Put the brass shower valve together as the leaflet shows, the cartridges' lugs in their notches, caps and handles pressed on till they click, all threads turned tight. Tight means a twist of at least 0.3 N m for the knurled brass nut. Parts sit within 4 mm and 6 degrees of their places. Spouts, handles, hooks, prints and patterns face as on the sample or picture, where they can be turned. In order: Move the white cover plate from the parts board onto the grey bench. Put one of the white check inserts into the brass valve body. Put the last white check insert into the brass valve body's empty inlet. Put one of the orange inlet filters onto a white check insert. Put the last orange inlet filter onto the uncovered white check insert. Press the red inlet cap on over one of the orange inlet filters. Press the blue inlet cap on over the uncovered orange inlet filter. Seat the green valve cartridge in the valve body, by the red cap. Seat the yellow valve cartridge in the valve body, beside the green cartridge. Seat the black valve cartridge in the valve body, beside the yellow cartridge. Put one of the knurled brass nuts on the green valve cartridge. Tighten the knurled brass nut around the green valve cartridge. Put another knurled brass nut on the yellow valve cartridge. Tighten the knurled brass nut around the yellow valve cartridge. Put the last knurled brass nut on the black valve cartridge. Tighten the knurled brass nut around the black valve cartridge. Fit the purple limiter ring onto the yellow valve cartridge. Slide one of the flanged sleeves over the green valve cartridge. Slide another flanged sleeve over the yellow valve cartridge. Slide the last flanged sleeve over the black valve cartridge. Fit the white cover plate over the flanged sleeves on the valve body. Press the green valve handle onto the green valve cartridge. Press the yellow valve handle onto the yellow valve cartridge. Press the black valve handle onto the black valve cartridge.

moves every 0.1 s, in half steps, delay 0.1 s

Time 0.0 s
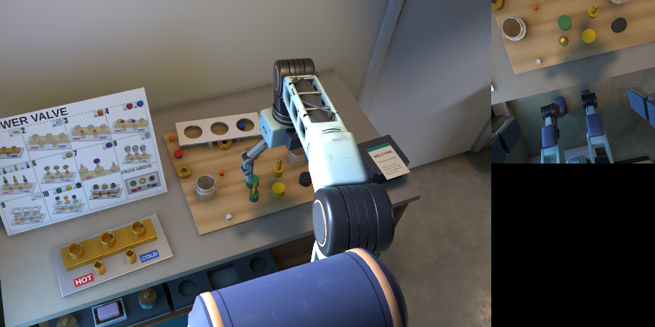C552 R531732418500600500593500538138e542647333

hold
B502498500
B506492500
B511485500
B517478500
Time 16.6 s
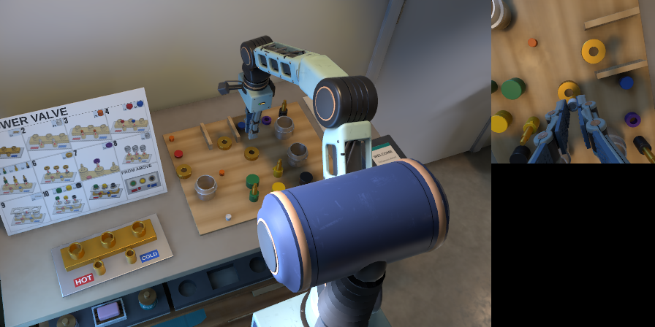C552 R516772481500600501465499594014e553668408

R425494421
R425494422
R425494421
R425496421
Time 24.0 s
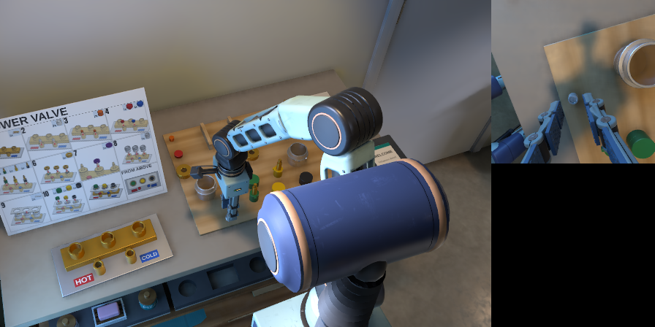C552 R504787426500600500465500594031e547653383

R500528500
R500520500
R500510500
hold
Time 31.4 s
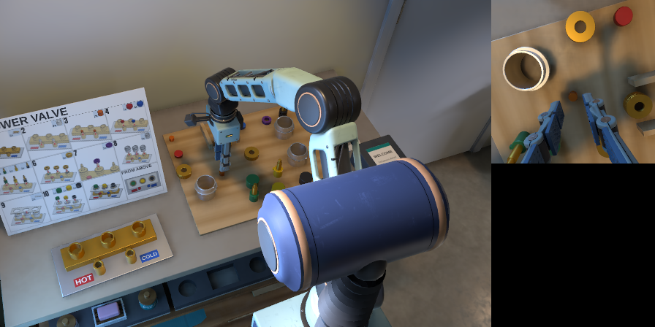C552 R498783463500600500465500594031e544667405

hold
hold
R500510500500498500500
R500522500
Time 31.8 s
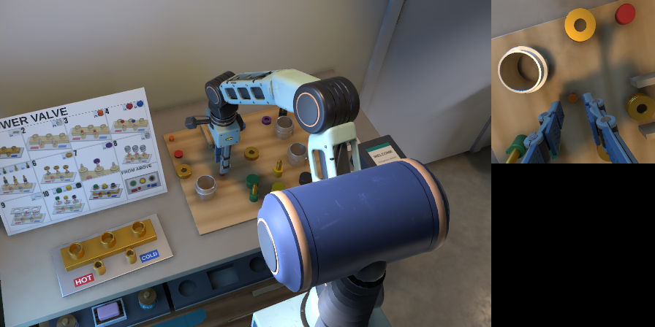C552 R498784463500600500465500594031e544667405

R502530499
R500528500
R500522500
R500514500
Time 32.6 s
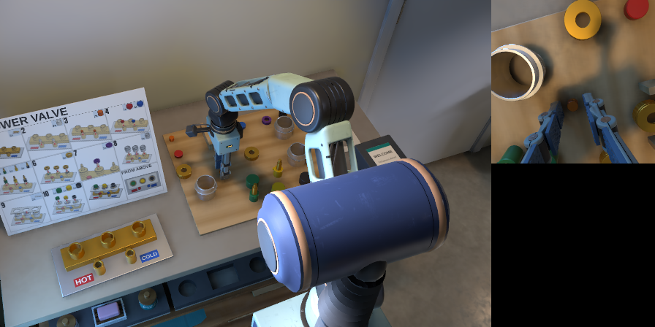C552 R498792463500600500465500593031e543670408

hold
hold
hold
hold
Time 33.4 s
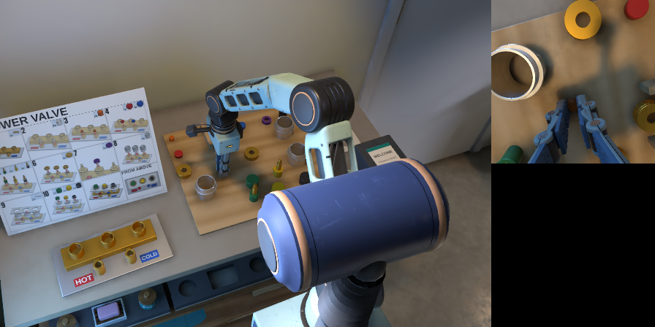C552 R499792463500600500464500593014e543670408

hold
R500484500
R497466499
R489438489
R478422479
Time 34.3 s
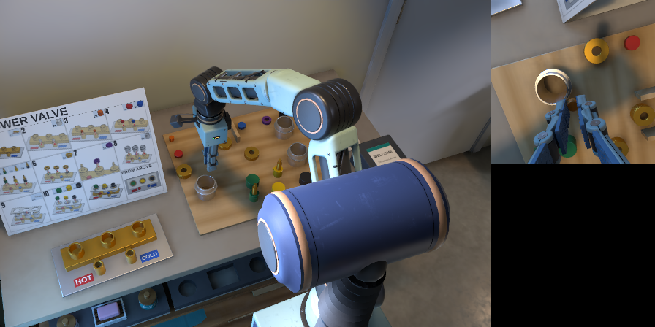C552 R488772453500600501465499593014e543662398

R427492422
R427494422
R428496423
R428496423
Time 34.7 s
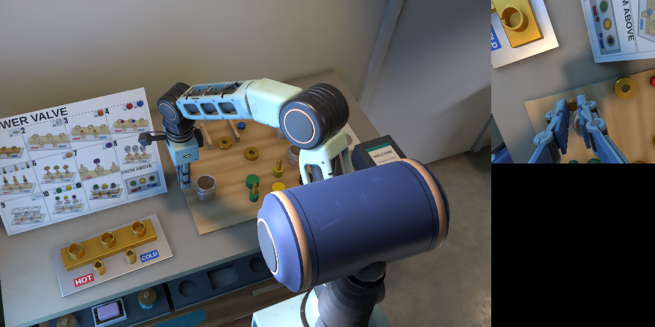C552 R472770436500600501465500594014e537660391

R428500423
R427502422
R425504422
R425506422
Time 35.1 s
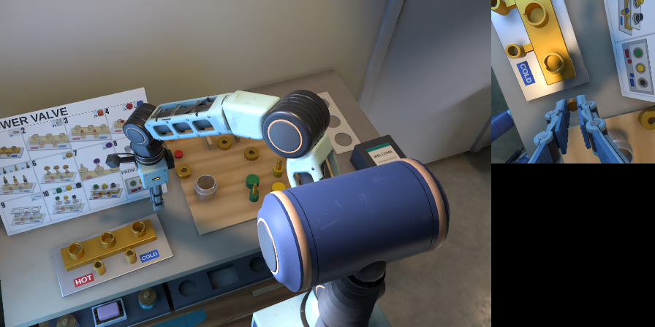C552 R456770419501600500465500594014e529661387

R428508423
R428510423
R428510423
R428512423
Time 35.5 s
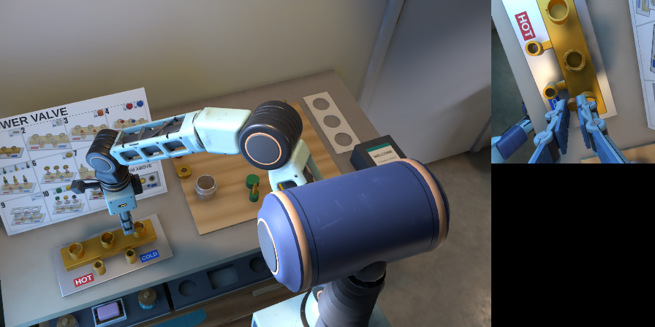C552 R440772402501600500465500594014e519664384

R429516427
R437522435
R461530457
R484532481
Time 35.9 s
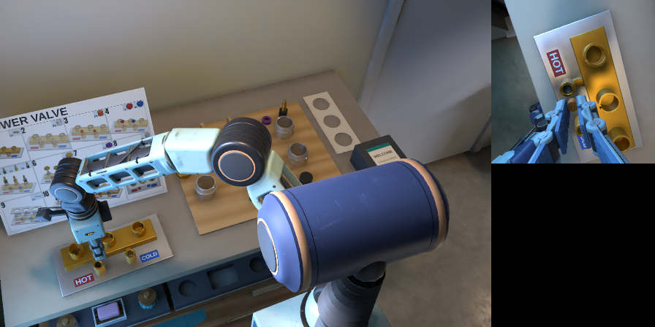C552 R426776387501600500464500593014e507671380

R497520497
hold
hold
hold
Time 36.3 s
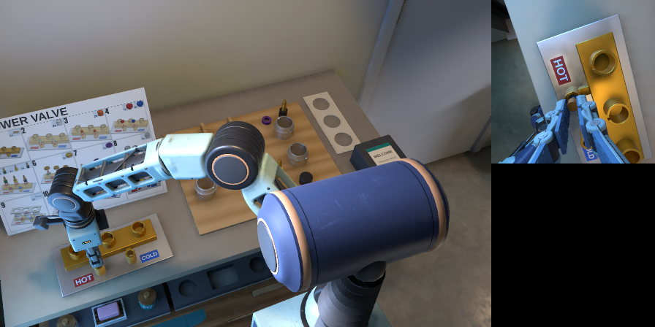C552 R425780386500600500465500594014e504673380

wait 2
R500504500
R500508500
R500510500
R500508500
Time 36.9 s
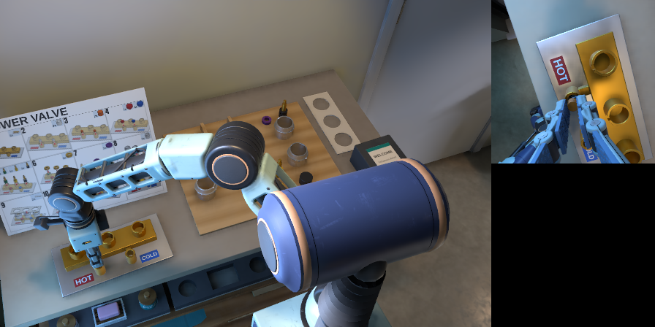C552 R425781386500600500465500594014e504673380

R500508500
R500508500
R500508500
R500508500
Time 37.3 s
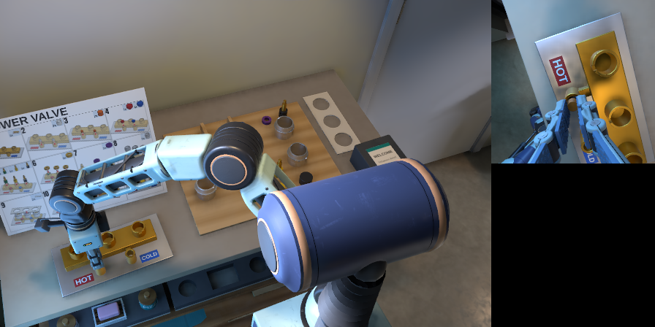C552 R425783386500600500465500593014e503674380

R500508500
R500506500
R500506500
hold
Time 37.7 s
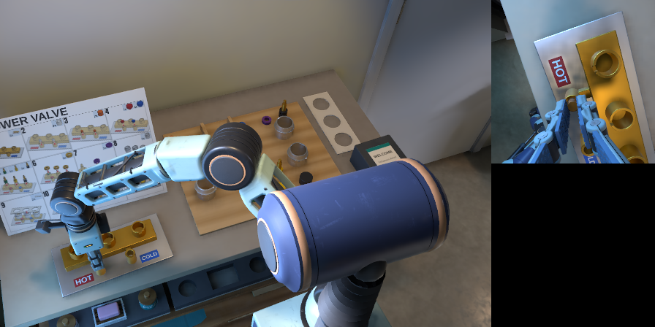C552 R425784386500600500465500593014e503674380

hold
hold
R500500500500502500512
hold
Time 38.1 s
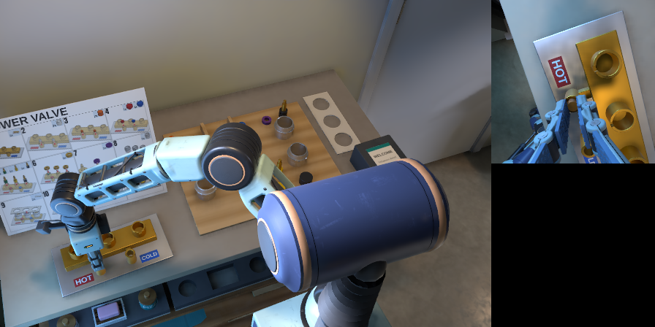C552 R425785386500600500465500593014e503675380

hold
hold
R500496500
R501484502
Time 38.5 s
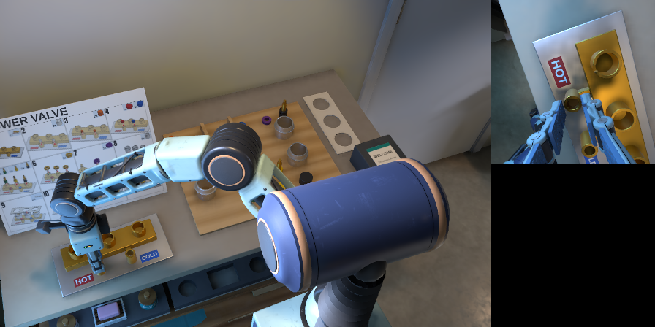C552 R425785386500600500465500594026e503675380

R504468505501502502500
R517454526501506502500
R531448550499508503505
R545462573498508501500
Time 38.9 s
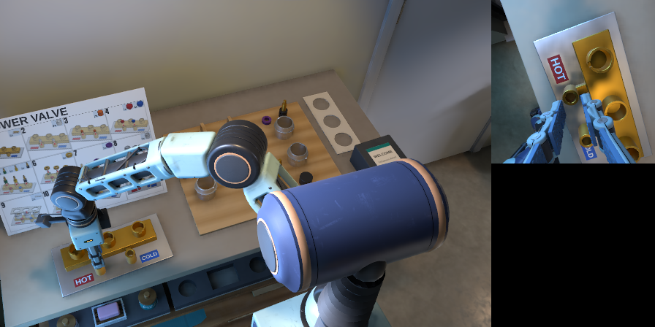C552 R426778388499600501467499594026e506671380

R554482584498508501500
R555494588500508500500
R558494591501510502500
R555494588501508502500
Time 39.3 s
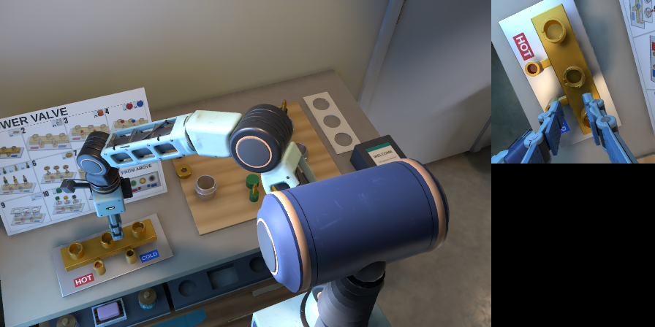C552 R438773406498600500473499596031e516667385

R556492590500508500500
R555494588498508501500
R556494590499508503500
R557494591501508502500
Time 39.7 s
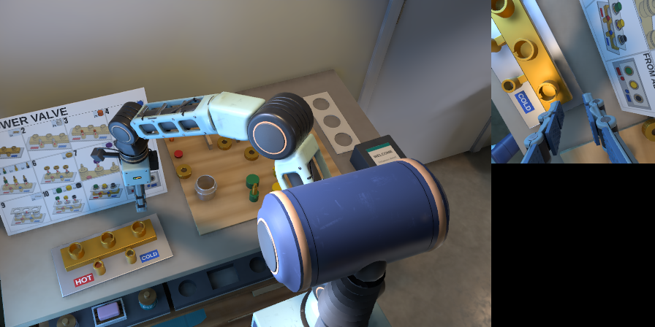C552 R450771425497600499479500598031e524665391

R555494592500510500500
R548496593500510500500
R542498597501508502500
R528500601501510502500
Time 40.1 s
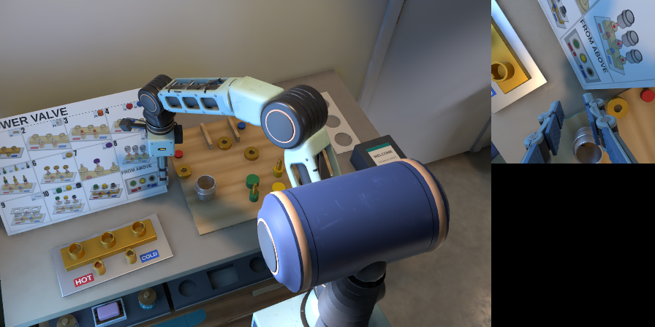C552 R462770445495600499486500599031e530666397

R517504605501510502500
R502508605501510502500
R491510605501512502500
R483514602501512502500
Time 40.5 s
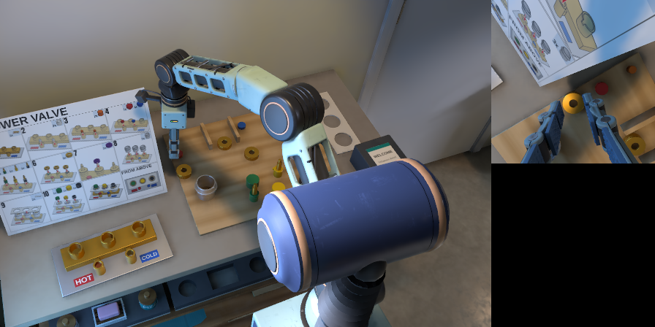C552 R466771467494600499493500600031e529675408

R478518600503510501500
R480534588503510503500
R484552571502512504500
R491550541
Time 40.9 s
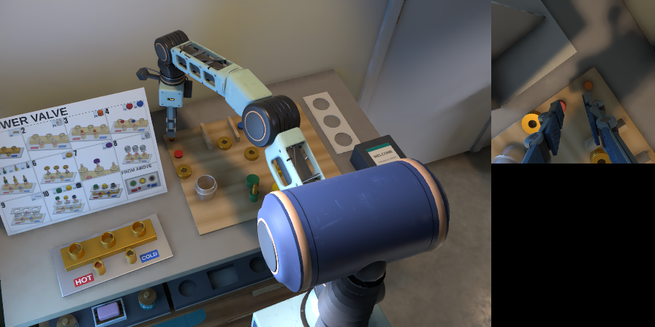C552 R462775488493600500501500600031e521696420

R493538516503504501500
R497516503
R498506501503502501500
hold
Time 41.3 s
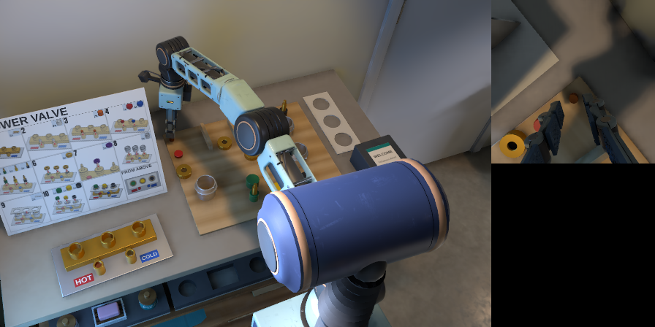C552 R461784493492600500506500600031e519706423

R500500500
hold
hold
R500510500
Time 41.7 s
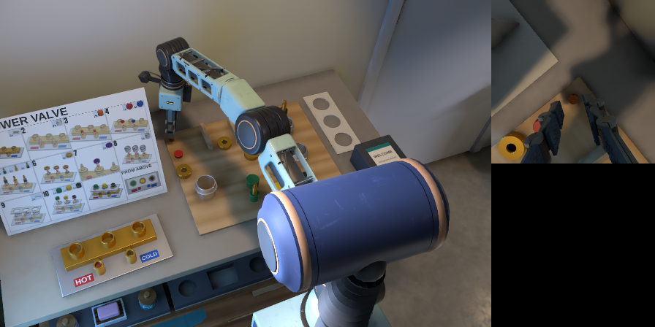C552 R461784494491600501506500600031e519705423

R500520500
R500530500
R500530500
R500524500
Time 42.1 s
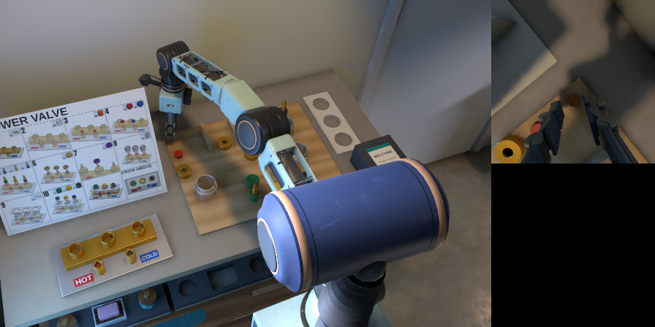C552 R461788494491600501506500600031e519706423

R500516500
hold
hold
hold
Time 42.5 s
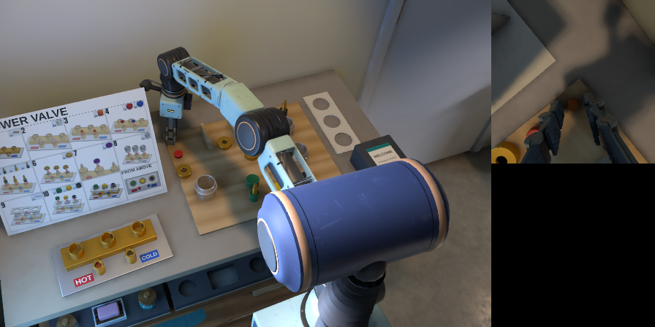C552 R461792494491600501506500600031e519707424

R500500500500500500479
hold
hold
hold
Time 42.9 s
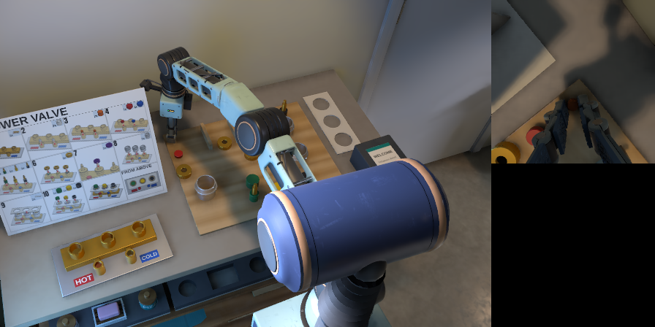C552 R461792494491600501506500600014e519707424

hold
hold
R500500500500500500496
R500500500500500500504
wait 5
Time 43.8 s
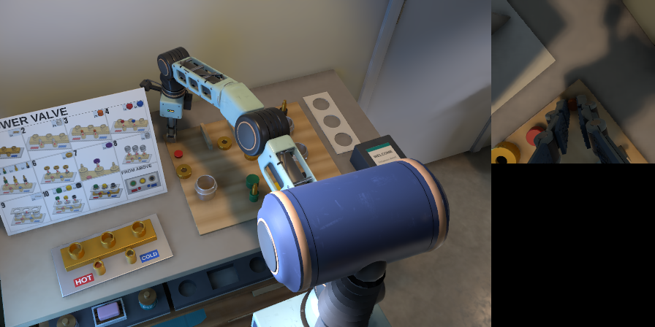C552 R461792494491600501506500600014e519707424

hold
R500484500
R501464497
R506434487
R514418471
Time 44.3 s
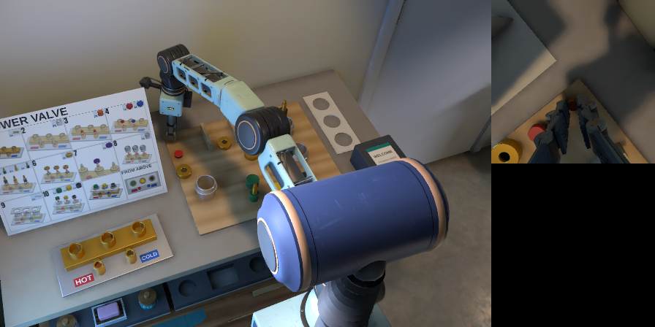C552 R461788493491600501506499600013e519706423

R524422447
R534440424e554388457
R540462406e556394447
R539478400
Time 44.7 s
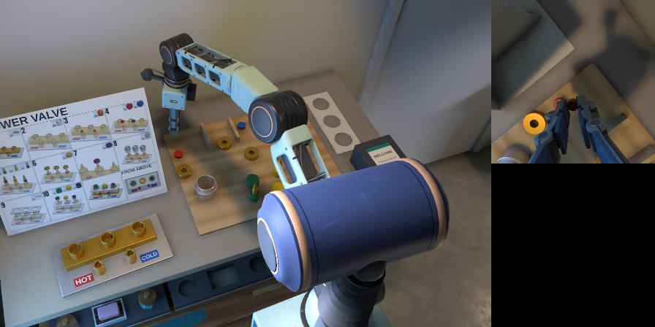C552 R465773483491600502506499600013e527685416

R526490394
R513494393
R495498392
R481500394
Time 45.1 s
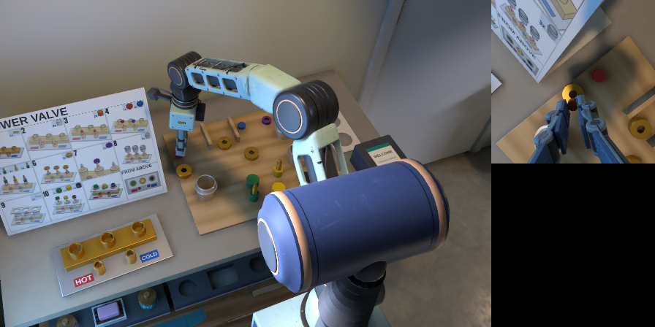C552 R471769461491600502506499600013e536667402

R467506397
R459508398
R453508400
R454506402
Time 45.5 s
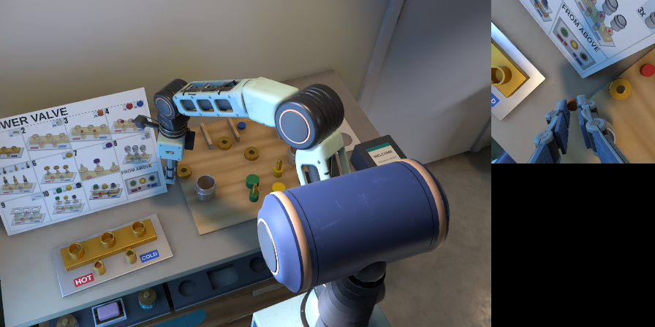C552 R465770438491600502506499600013e534661391

R454508402
R454508402
R454506402
R455508404
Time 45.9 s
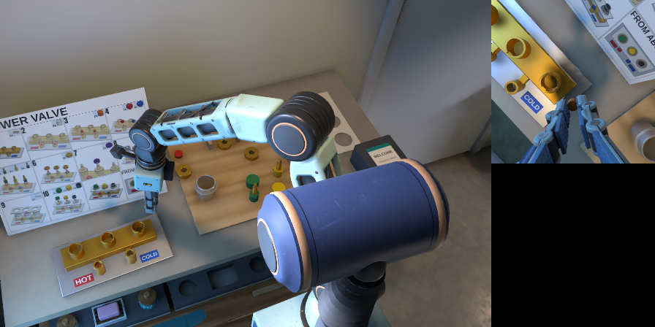C552 R454772417492600502506499600013e530659384

R456518408
R461528419
R477534449
R492532480
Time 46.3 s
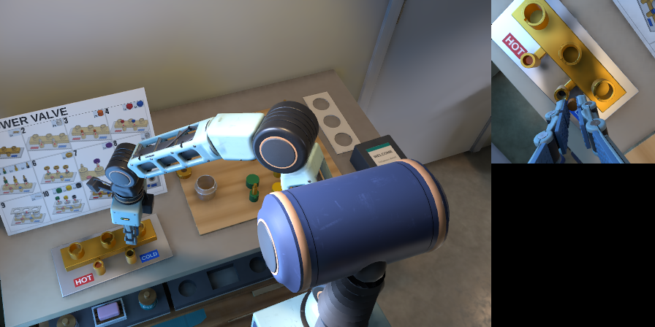C552 R445775397492600502506499600013e523660378

R499522498
hold
hold
hold
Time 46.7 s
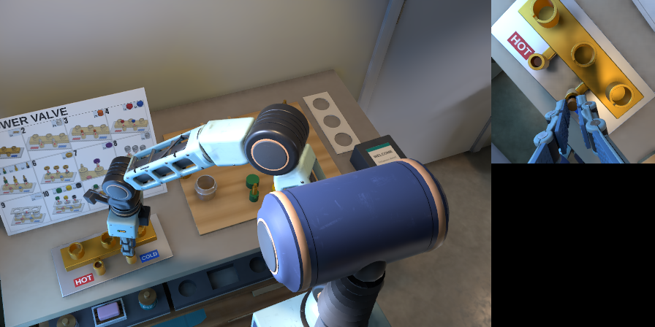C552 R444780394491600501506500600013e521661379

R500500500
hold
R500502500
R498504501
R498506501
R500508500
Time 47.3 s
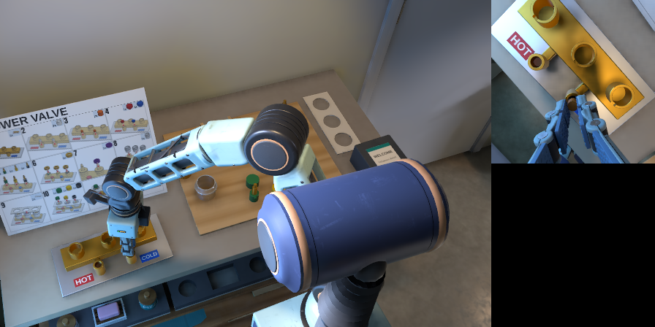C552 R444781394491600501506499600013e521661379

R500512500
R500512500
R500510500
R499508498
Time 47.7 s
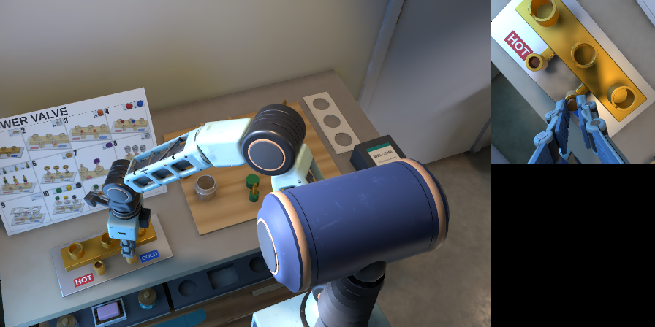C552 R444783394491600501506499600013e519662379

R499508498
R500506500
R500504500
hold
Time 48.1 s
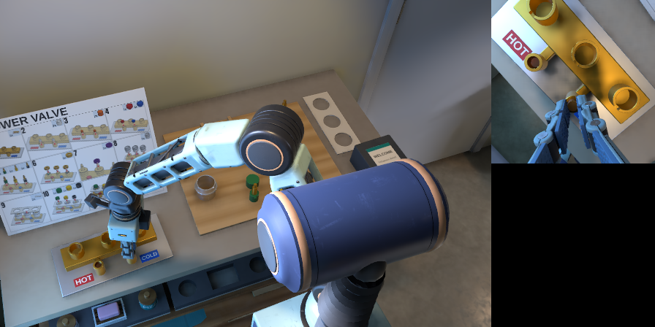C552 R443784394491600501506499600013e519663380

hold
hold
R500500500500500500512
hold
hold
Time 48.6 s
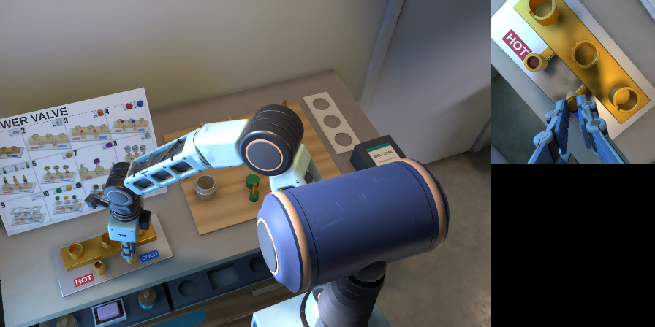C552 R443785394491600501506499600017e519663380

hold
R501490502
R501476502500498500500
R509464518500494500500
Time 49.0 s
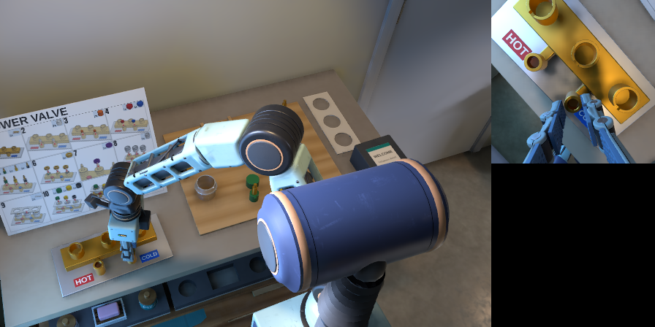C552 R443784394491600501506499600026e519662380

R521458547499492498500
R533464575498490496516
R539478590500488496500
R540490594501490497500
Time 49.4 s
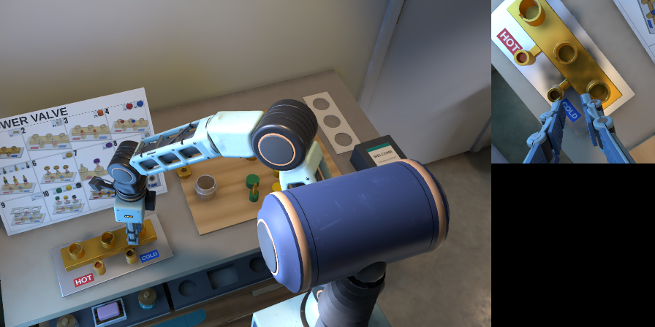C552 R448776404492600500500500600028e525660382

R540492598501490497500
R538492599499490498500
R535496602501490497500
R530500600501490497500
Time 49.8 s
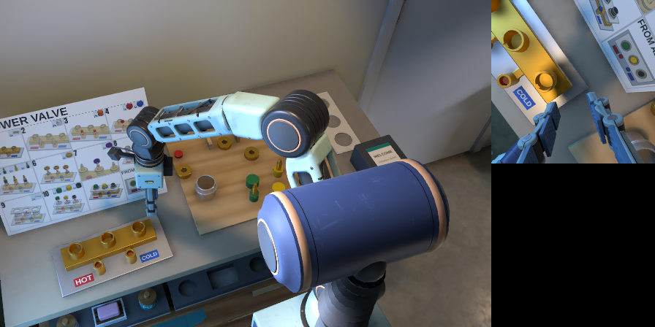C552 R457773425494600500492500600042e529662390

R527502599500490496500
R524504602501490497500
R519506606503490497500
R516508604503490497500
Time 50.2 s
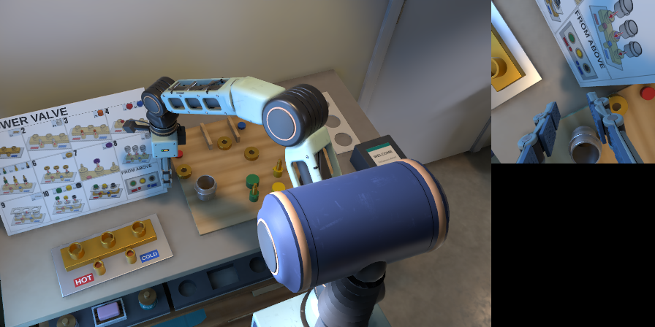C552 R463774447496600499485500599042e530668400

R514510602501490497500
R515518600501490497500
R512530592501488497500
R507536566502490499500
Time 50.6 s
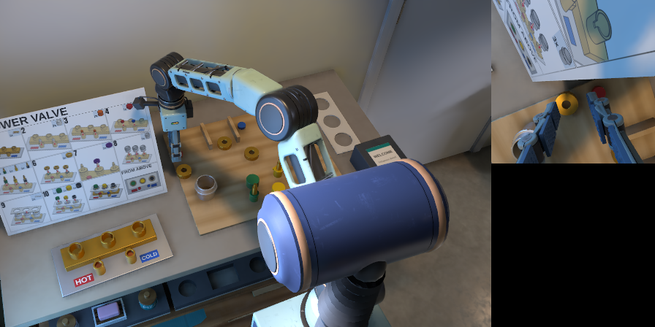C552 R466776469499600499477501597042e528680412

R502538532502494499500
R501526508
R498514501
R500502500503500501500
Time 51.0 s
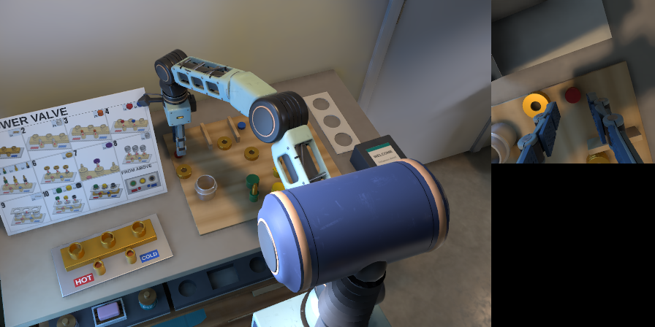C552 R468783478500600499472501596042e525689418

hold
hold
R500510500
R500520500
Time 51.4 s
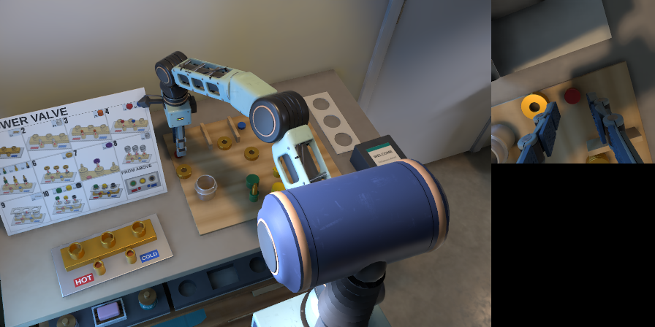C552 R468784478500600500472500596042e526689417

R500528500
R500530500
R500524500
R500514500
